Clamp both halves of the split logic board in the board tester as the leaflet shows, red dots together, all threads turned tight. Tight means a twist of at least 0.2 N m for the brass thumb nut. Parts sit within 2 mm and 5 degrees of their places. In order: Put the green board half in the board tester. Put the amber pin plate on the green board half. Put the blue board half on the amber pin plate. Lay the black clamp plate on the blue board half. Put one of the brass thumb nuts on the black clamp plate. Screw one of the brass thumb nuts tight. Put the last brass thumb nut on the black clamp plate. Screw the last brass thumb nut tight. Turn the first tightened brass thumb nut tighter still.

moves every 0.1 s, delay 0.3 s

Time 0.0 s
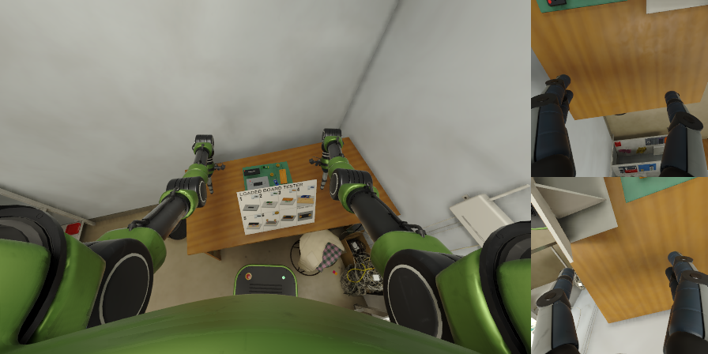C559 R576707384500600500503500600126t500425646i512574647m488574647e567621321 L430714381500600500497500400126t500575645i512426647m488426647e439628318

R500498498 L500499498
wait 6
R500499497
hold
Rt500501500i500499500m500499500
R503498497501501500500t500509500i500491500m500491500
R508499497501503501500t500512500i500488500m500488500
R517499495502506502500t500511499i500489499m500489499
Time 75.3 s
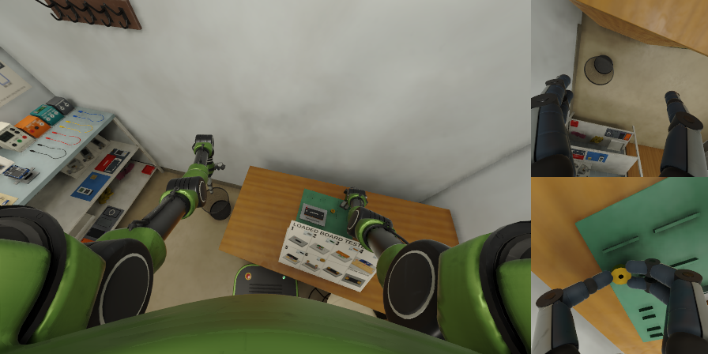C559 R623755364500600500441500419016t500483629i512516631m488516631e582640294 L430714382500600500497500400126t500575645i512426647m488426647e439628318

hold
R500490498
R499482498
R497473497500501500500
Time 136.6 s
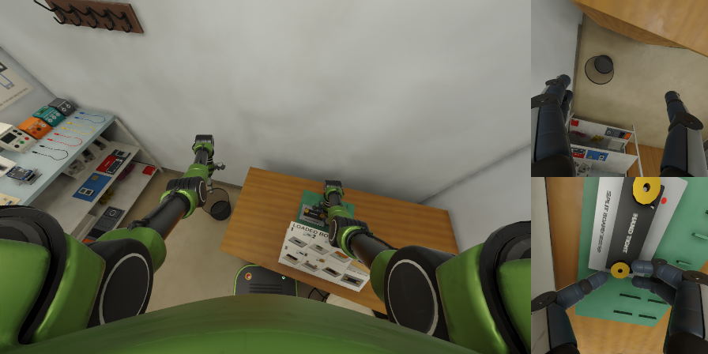C559 R584751342499600501478499598029t500477629i512523631m488523631e565646288 L430714381500600500497500400126t500575645i512426647m488426647e439628318

R500499500501431499500
R500500500501431499500
R500500500501433499500
R500501499501440499500
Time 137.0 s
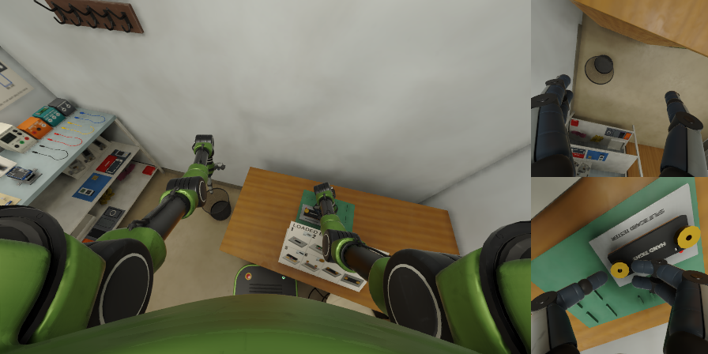C559 R585751343499600500414500551029t500477629i512523631m488523631e560651275 L430714382500600500497500400126t500575645i512426647m488426647e439628318

R500502499501450500500
R500502500501467500500
R500501500
hold
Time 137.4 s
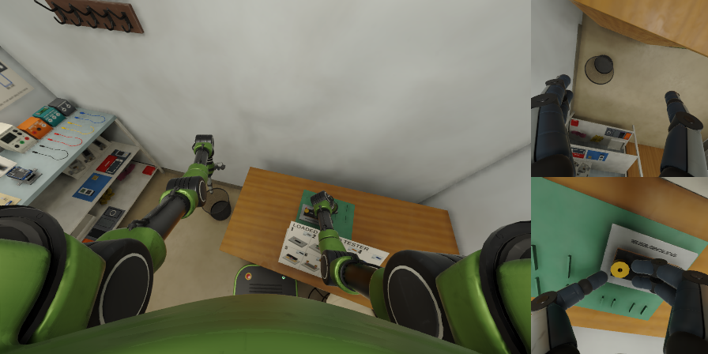C559 R585751343500600499403500477029t500477629i512523631m488523631e559654262 L430714382500600500497500400126t500575645i512426647m488426647e439628319

hold
hold
R500502500501500501500
R500504500t500502500i500497500m500497500
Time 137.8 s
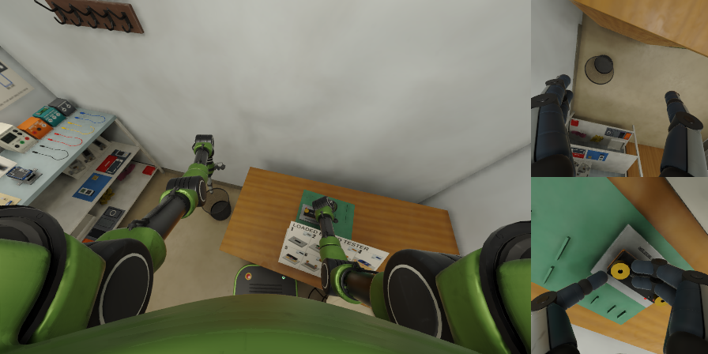C559 R585752343501600499410500457029t500477629i512523631m488523631e558655260 L430714382500600500497500400126t500575645i512426647m488426647e439628319

R500505500501500501500t500502499i500498499m500498499
R500504499t500503500i500497500m500497500
Rt500504500i500495500m500495500
R500501499
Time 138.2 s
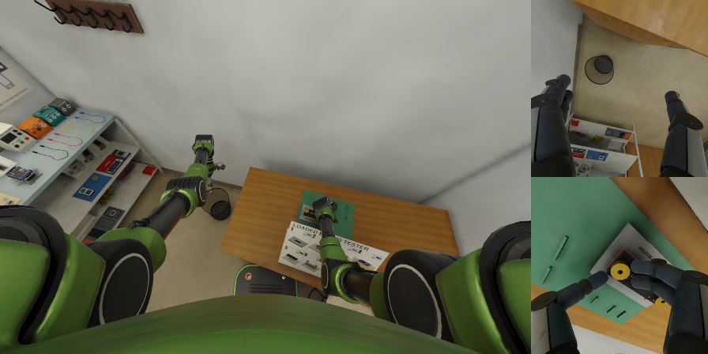C559 R585753343500600500410500457026t500478629i512521630m488521631e559655260 L430714382500600500497500400126t500575645i512426647m488426647e439628319

Rt500504500i500495500m500495500
Rt500504500i500498500m500495500
Rt500499500i500500499m500495500
Rt500501500i500499500m500499500
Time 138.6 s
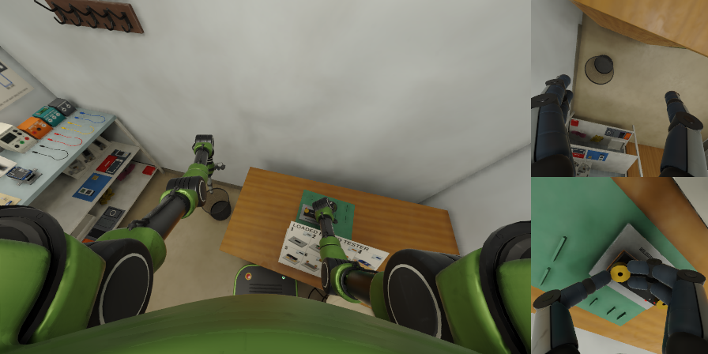C559 R585753343499600501410500457018t500482629i512517631m488516631e559655260 L430714382500600500497500400126t500575645i512426647m488426647e439628319

Rt500505497i500496498m500497498
Rt500509495i500493497m500494496
Rt500508496
R500500499501502500500
R500500499500515500500i500492497m500493496
R500500499500530500500t500506497i500491496m500492495
R500500499499548501500t500504499i500493497m500494496
R500500499500559501500t500503500i500495498m500496498
